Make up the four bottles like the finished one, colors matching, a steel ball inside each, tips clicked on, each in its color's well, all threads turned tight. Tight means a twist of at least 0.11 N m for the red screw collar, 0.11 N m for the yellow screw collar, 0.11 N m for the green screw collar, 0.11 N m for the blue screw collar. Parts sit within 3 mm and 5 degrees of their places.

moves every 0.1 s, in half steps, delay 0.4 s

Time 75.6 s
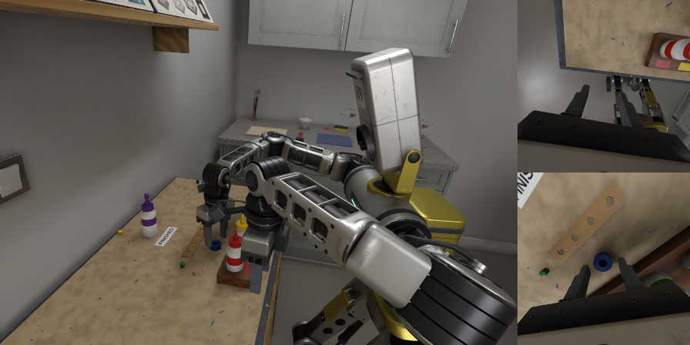C523 R474640433500600500563500578051e514581493 L505604357500600500525500597051e550556301

R500506500500500500479 L489500536500398500500e483480529
L489500536501398502500
L491500535501398502500
L491498535500398500500e485482532
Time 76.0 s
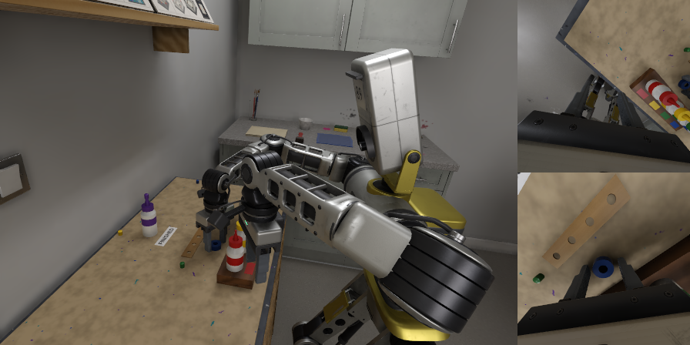C523 R474644433500600500563500578051e514583493 L503604364500600500458500591051e547551306

L489498536502398499500
L489500536500398500500e485484532
R500498500 L489500536500398500500e486486533
R503478503500496500500 L489500536501398502500e492480536
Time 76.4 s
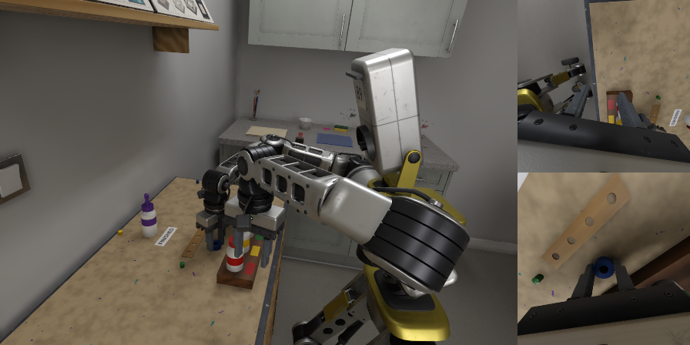C523 R474645433500600500563500578034e514584493 L501604372500600500406500535051e543546313

R507452505500490500500 L491500535500398500500e489484533
R515430514500476500500 L491498535500398500500e489484536
R524420524500460500500 L489500536500398500500e489488536
R529418530500450500500 L489500536501396502500e492488536
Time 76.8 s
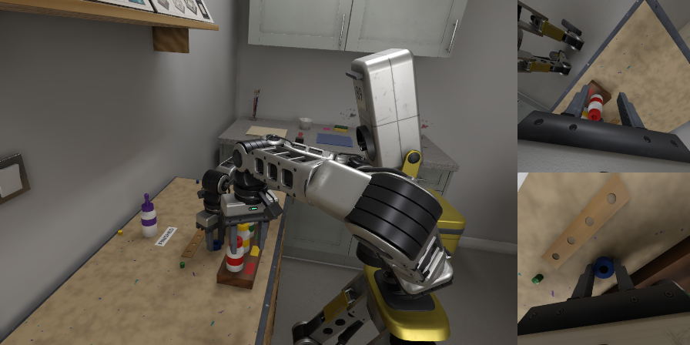C523 R474644433500600500562500578034e514584493 L498604380500600500409500459051e540543321

R532424533502446499500 L491502535501396502500e491490535
R533428532502446499500 L489504533500398500500e490490538
R533432532500446500500 L489506536500398500500e488494537
R533438535500446500500 L491510535500398500500e490496538
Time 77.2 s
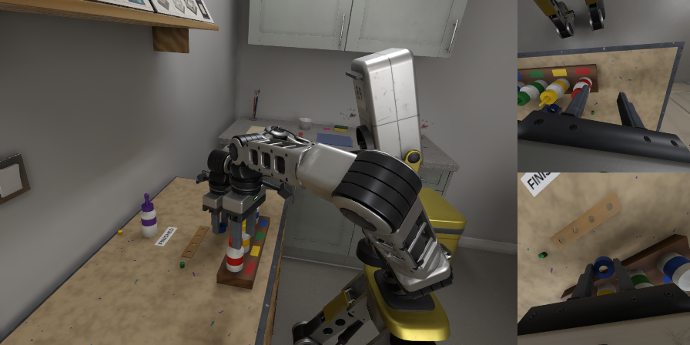C523 R478628437499600500543501590034e516577497 L496604388500600500464500407051e537539329

R532444533502446499500 L491514532500398500500e491498535
R533456532502444499500 L491520529500398500500e491498532
R533470532500444497500 L493524525500398500500e488502526
R532482533500446500500 L493528522500398500500e492500528
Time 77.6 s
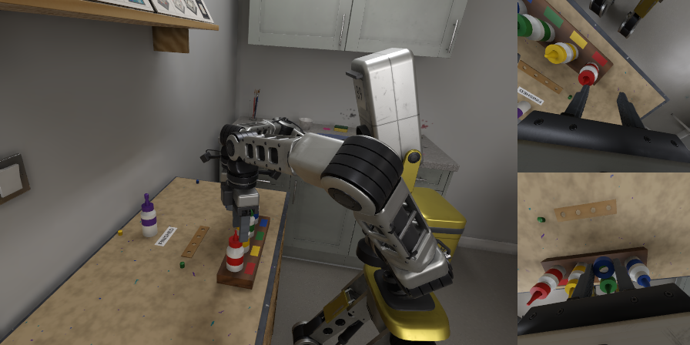C523 R485613444499600500502500600034e522571504 L493605396500600500540500408051e535537337

R532490533500446500500 L495530518501398502500
R530496532500448500500 L496532514501398502500
R529500530502450499500 L499534508500402500500
R523508523502462499500 L498528504502420499500
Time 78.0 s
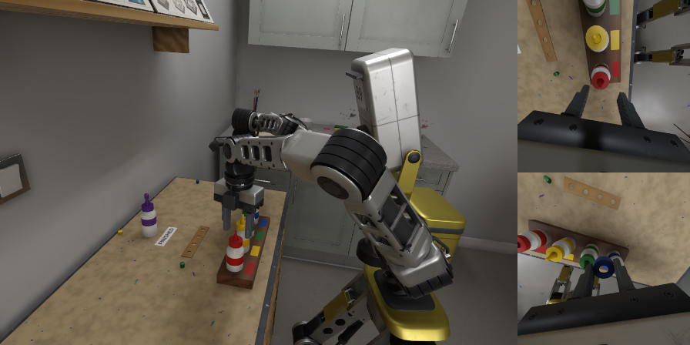C523 R492604452500600500461500592034e527569511 L491609402500600499593499463051e532537345

R516516515500476500500 L498520501500442500500
R508512506500486500500 L500512500500466500500e510492521
R503506503 L500506500500484500500e512492516
R501502502500498500500 L500502500500494500500
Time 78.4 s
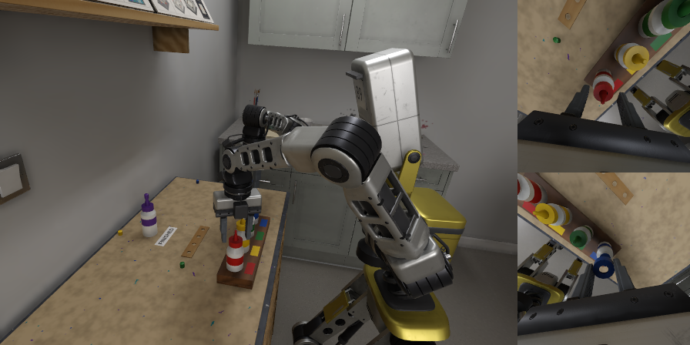C523 R499603459500600500429500570034e531571518 L491617405500600500593500536051e533535353

hold
hold
hold
hold
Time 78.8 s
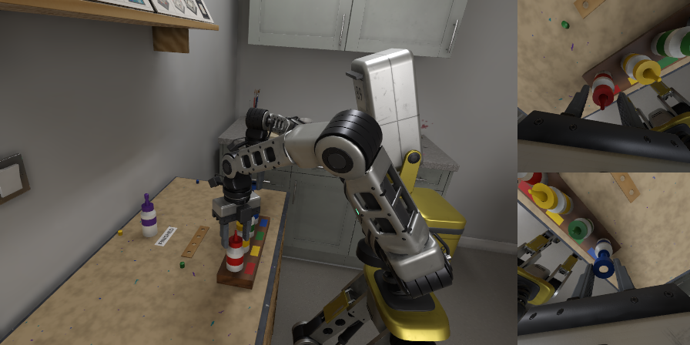C523 R500606460500600500423500564034e533574520 L490619405500600500583500556051e535533357

hold
R499512498 L500500497500500500479
R499526498 L502500496
R499534498e502508506
R500534500
R500532500 L499500498500500500494
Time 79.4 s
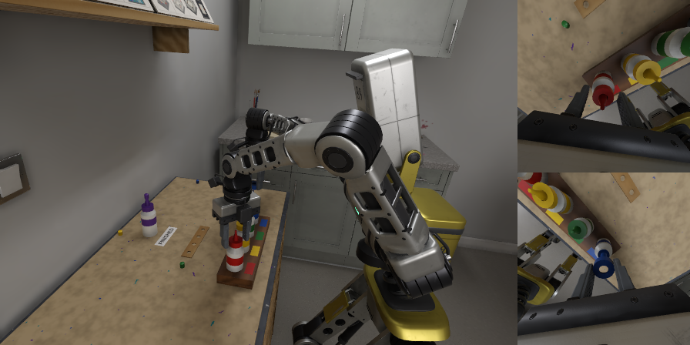C523 R500606460500600500423500563034e533574520 L490619405500600500583500556049e535533358

R500532500 L499502498500502500500
R500530500 L499504498500516500500
R500526500500502500500 L499506498498534501500
R499518498500516500500 L499506498498566501500
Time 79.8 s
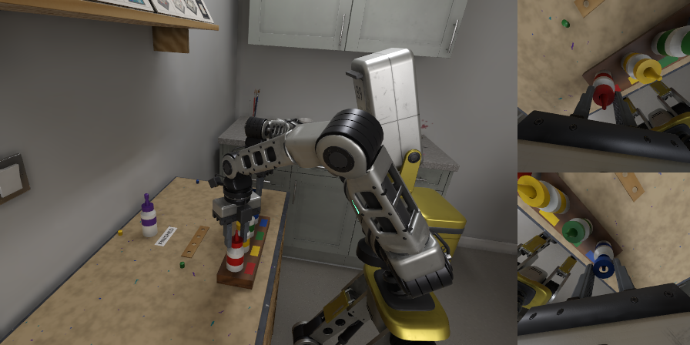C523 R500613460500600500423500563034e533576521 L491619404500600500583500556035e536532357

R499508498500534500500 L499506498500594500500
R499506498500566500500 L499506498500606500500
R500506500499594498500e504490502 L499506498500610500500e466540458
R500506500499606498500 L499506498498610501500
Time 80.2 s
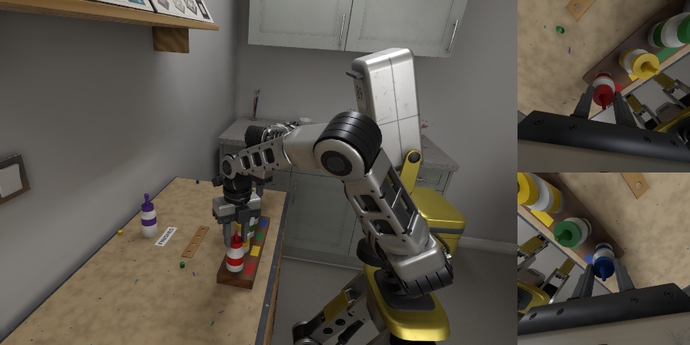C523 R500619460500600500424500565034e533579522 L491619404500600500592500540035e535533356

R500506500499610498500 L499506498500608500500
R500506500499610498500 L499506498500608500500
R499506498499608498500e504486499 L499506498500610500500
R499506498499608498500 L499506498500610500500
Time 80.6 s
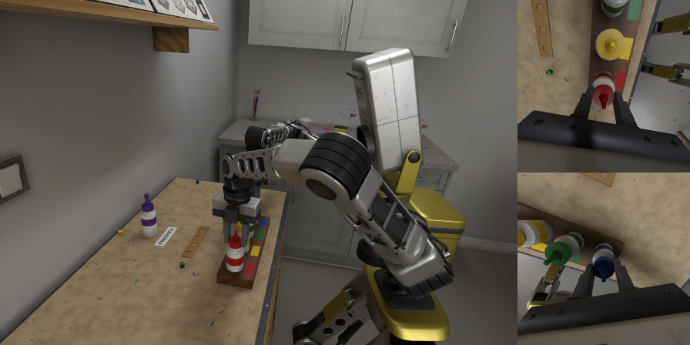C523 R500619460500600500470500595034e534578523 L491619404500600500593500462035e529539348

R499506498500610500500 L499506498500610500500
R500506500500610500500 L500506500500610500500
R500506500500610500500e506486500 L500506500500608500500
R500506500499610498500 L500506500500608500500
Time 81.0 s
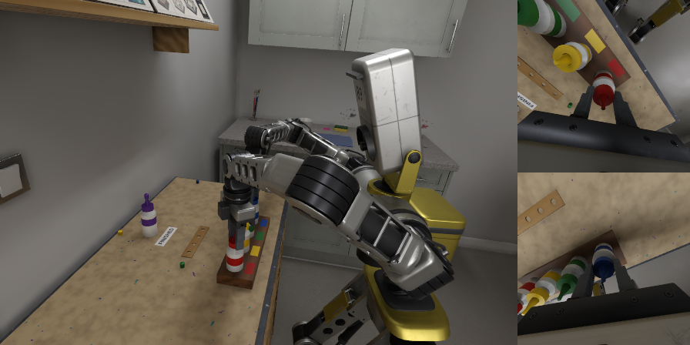C523 R500619460500600500549500587034e535576523 L491619404500600500536500407035e524546343

R499506498499610498500 L500506500500610500500e488524492
R499506498500610500500 L498506501500610500500
R500506500500610500500 L500506500500610500500
R500506500500608500500e506486500 L499506498500610500500
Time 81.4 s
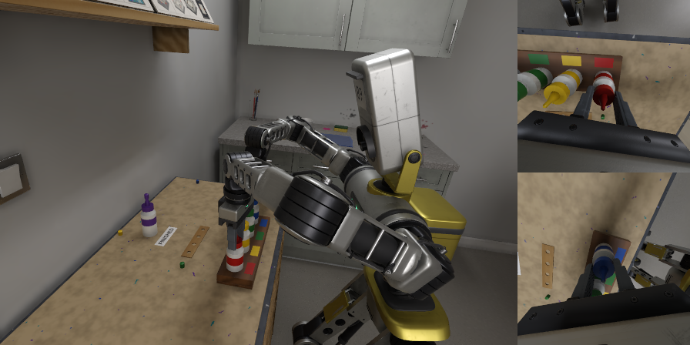C523 R500619460500600500597500522034e535573522 L491619404500600500456500410035e520553339

R500506500500608500500 L500506500499610498500
R500506500500610500500 L500506500499608498500
R498506501500610500500 L500506500499608498500e493518498
R499506498500610500500 L500506500500610500500
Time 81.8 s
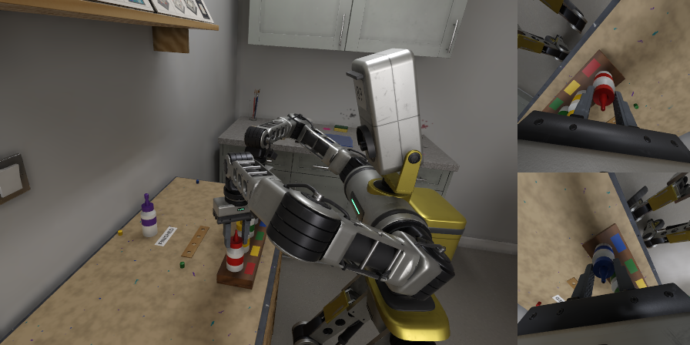C523 R500619460500600500583500444034e536571522 L491620404499600500404499471035e518558337

R500506500500610500500e506480495 L500506500500610500500
R500506500500610500500 L500506500499610498500
R500506500500610500500 L500506500497610500500e496510501
R500506500500608500500 L500506500498610501500
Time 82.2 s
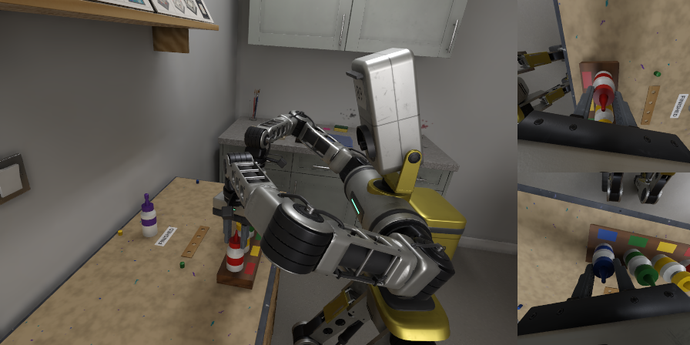C523 R500620460500600500515500401034e537568522 L491620404500600500414499550035e516563336

R500506500500608500500 L500506500500608500500e494514500
R497506500499610498500 L500506500499608498500
R497506500499610498500 L500506500497610500500
R500506500500610500500e506480492 L500506500497610500500
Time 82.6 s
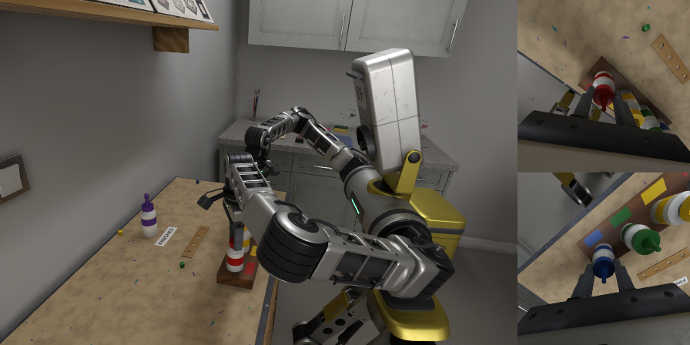C523 R500620460500600500437500422034e539564521 L491620404500600500478500598035e514566336

R500506500500602500500 L499506498500602500500
R500504500500564500500 L499506498500564500500
hold
hold
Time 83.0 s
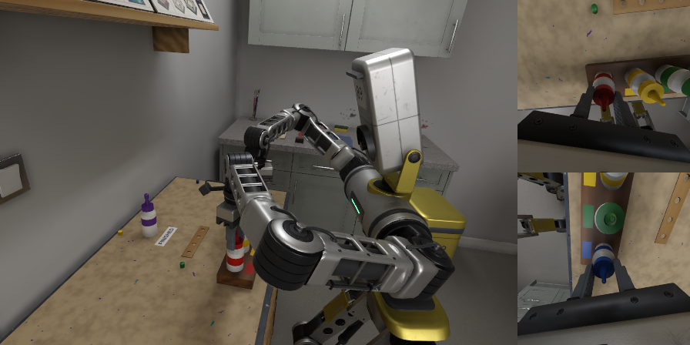C523 R500620460500600500401500483034e539561521 L491620404500600500548500588035e513570336

L499506498497502500500
hold
hold
R499504498500500500517 L500506497500500500516
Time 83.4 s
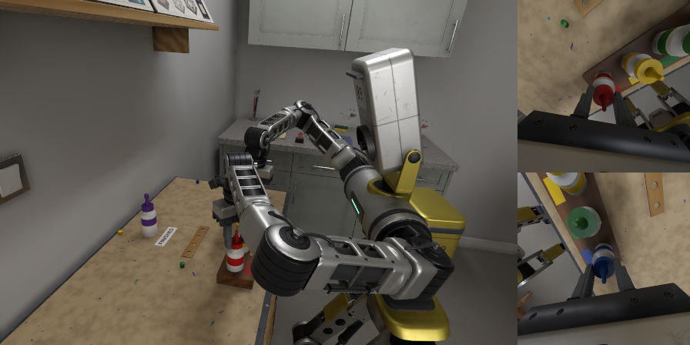C523 R500620460500600500405500531034e541559520 L491620404500600501583500556035e512572335

Le503494497
hold
R501500502
hold
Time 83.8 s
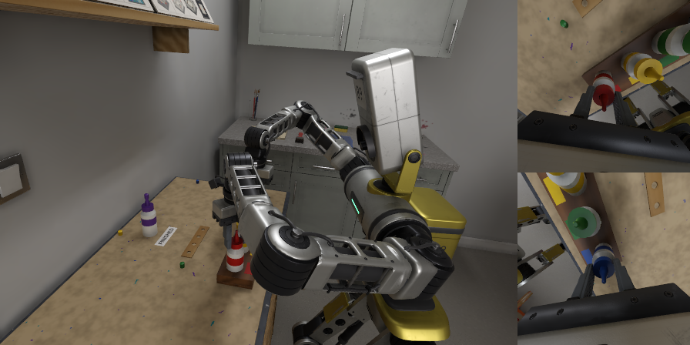C523 R500620460500600500405500531035e541559520 L491620404500600500583500555038e512572336

R500496500 L498496501
R500490500 L498488501
L501470502
R500498500500494500500 L502452506501498504500
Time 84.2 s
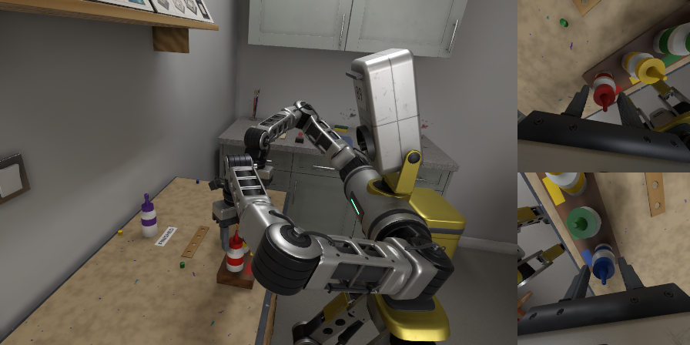C523 R500620460500600500405500531051e540559520 L491621404500600500583500555051e513572335

R500500500500456500500 L508438522505492512500
R500500500500416500500 L514434541510486521500
R500502500500400500500 L520454559515482532500
R500502500500396500500e494512502 L524478572520476538500
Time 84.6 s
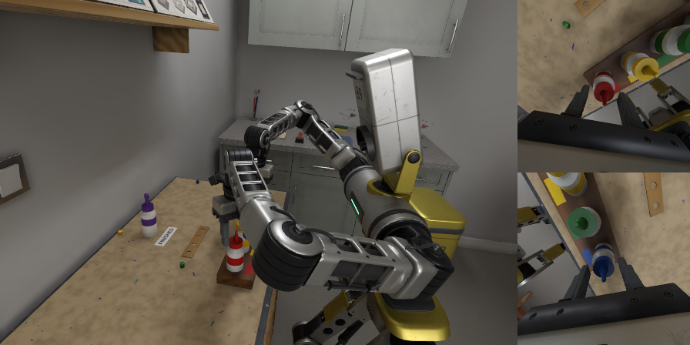C523 R500619460500600500405500531051e541558520 L491616404500600500583500555051e513570336

R498502501500396500500 L526494578524474540500
R500500500500396500500 L529498578526476539500
R500500500500396500500 L530502580530478537500
R500500500500396500500 L530504580533478538509
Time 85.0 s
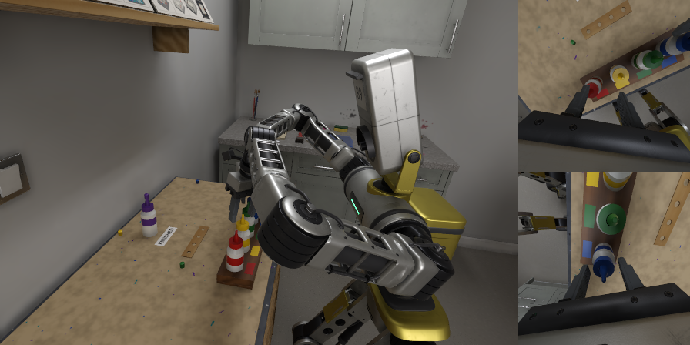C523 R500619460500600500405500470051e539562521 L494604415480598508575510565051e515562339

R500502500500396500500e497510503 L529506578533478538500e513470576
R500502500500396500500 L527512577533480535500
R500500500500394500500 L529528573533482532500
R500500500500396500500 L525546565533486529500
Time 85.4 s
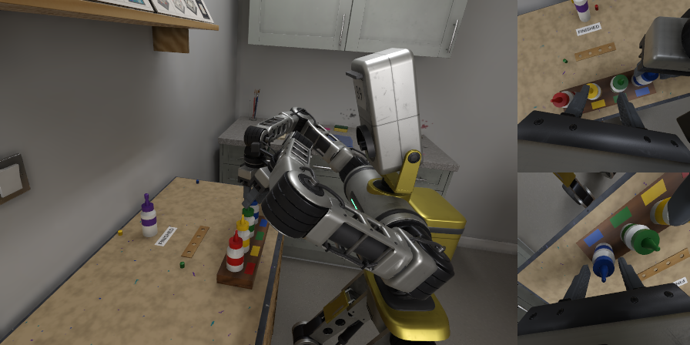C523 R500619460500600500455500411051e538565521 L500604432449584520558516580052e516556348

R500500500498396501500e500512506 L521564551525490523500
R500502500498396501500 L515574535519492515500
R500502500500396500500 L508564522514496509500
R500502500500396500500 L503548513508498506500
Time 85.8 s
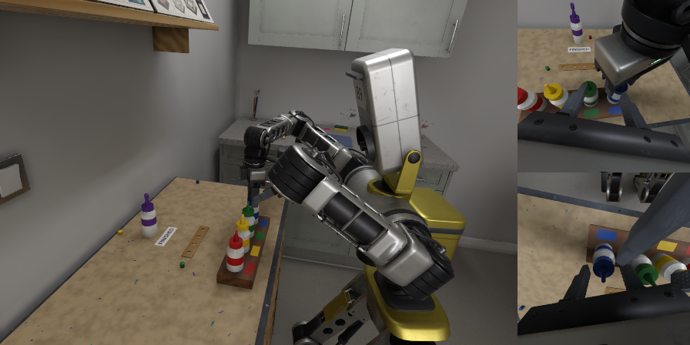C523 R500619460500600500532500405051e537568522 L506609449426561529542508590060e519552368

R499500498500396500500e497506500 L489532512
R500500500500396500500 L475524514
R500500500500394500500 L464520513500500500500
R500502500500394500500 L464520513
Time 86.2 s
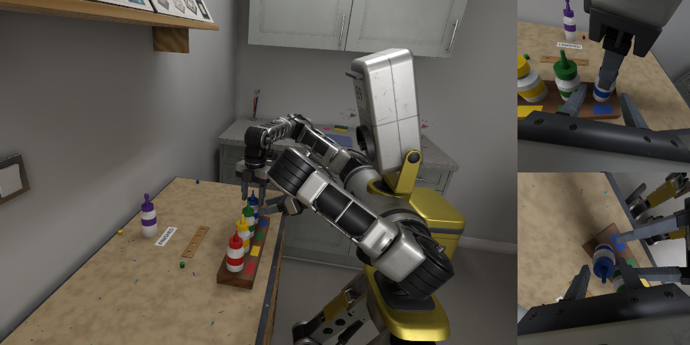C523 R500620460500600500590500457051e536571522 L509623456419548532537501593060e520559386

R500500500500396500500 L468518512
R500500500500396500500e497506500 L475514511
R500500500500396500500 L484508506
R500502500500396500500 L491504502500500500479
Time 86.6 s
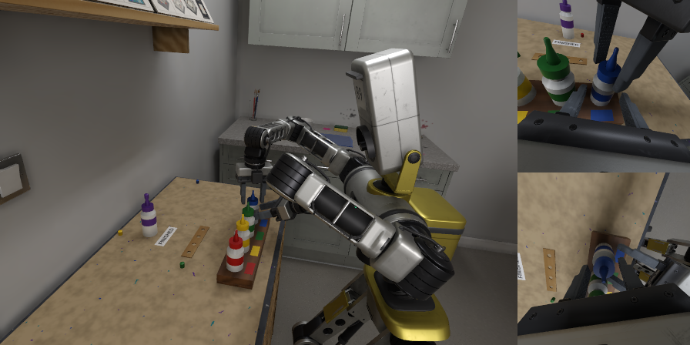C523 R500620460500600500594500535051e535573523 L503629459418547532537501593060e519563389

R500502500500396500500
R500500500500396500500e498508501
R500500500500396500500
R500500500500396500500
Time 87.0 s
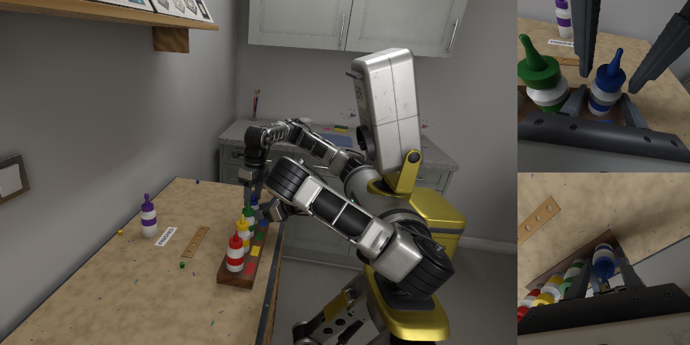C523 R500620460500600500541500591051e535576523 L498631461418547532537501593060e518565389

R500500500500396500500e498508501 L500500500500500500495
R500500500500402500500
R500500500500438500500
hold
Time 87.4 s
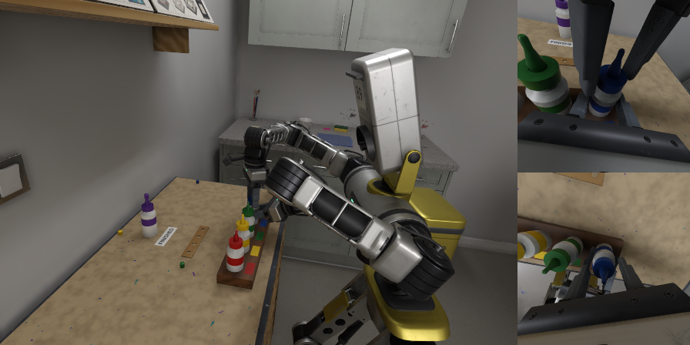C523 R500620460500600500464500593051e534578523 L498631461418547532537500593043e518565389

hold
hold
hold
R500500500500500500479
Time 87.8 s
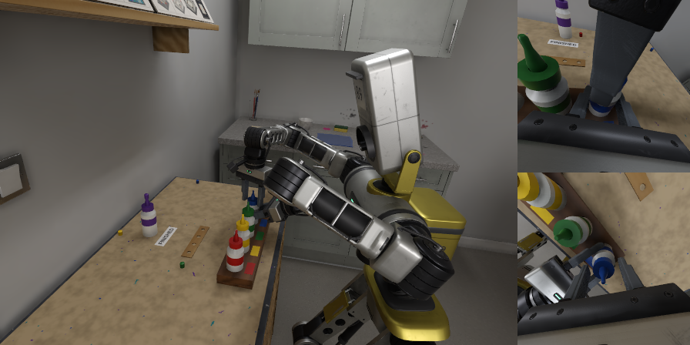C523 R500620460500600500420500560051e533580522 L498631461418547532537500593042e518565389

hold
hold
hold
R500502500501508502494
R500506500501524502500
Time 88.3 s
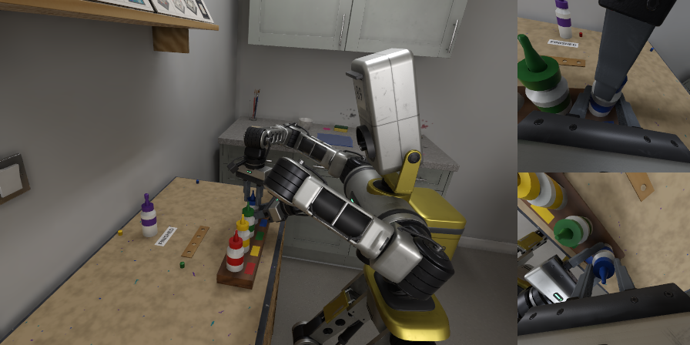C523 R500620460500600500419501559035e533580522 L498631461418547532537500593042e518565389

R500506500500548500500
R498506501500578500500e504492502
R500506500500598500500
R500506500500604500500
R500506500500604500500
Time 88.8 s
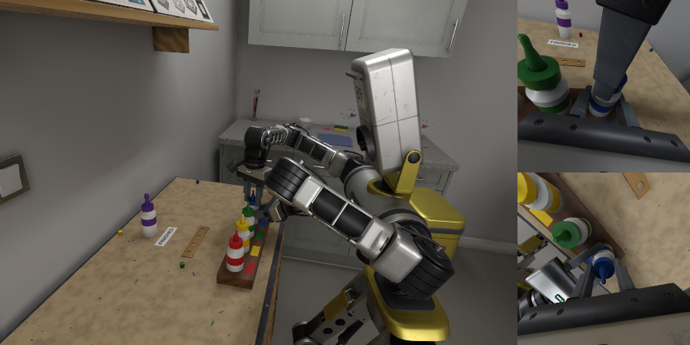C523 R500620460500600500422500563035e533580522 L498631461418547532537500593042e518565389

R500506500500604500500e505490503
R500506500500604500500
R500506500500604500500
R500506500500606500500e504486499
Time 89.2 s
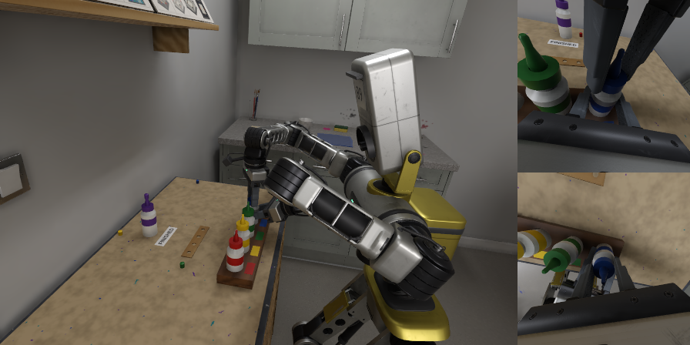C523 R500620460500600500482500598035e534578523 L498631461418547532537500593042e518565389

R500506500500606500500
R500506500500604500500
R499506498500604500500
R499506498500604500500
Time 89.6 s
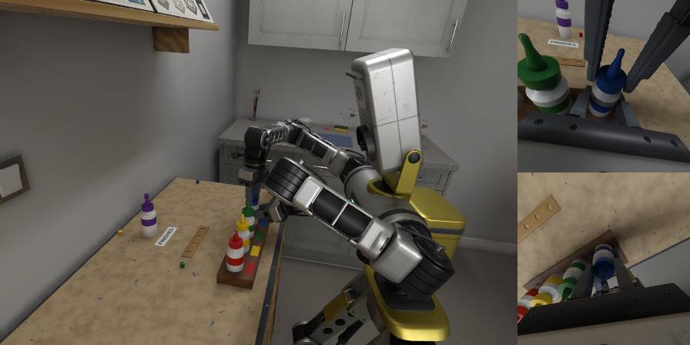C523 R500620460500600500556500583035e534576523 L498631461418547532537500593042e518565389

R499506498500604500500e504486499
R499506498500604500500
R499506498500604500500
R499506498500606500500
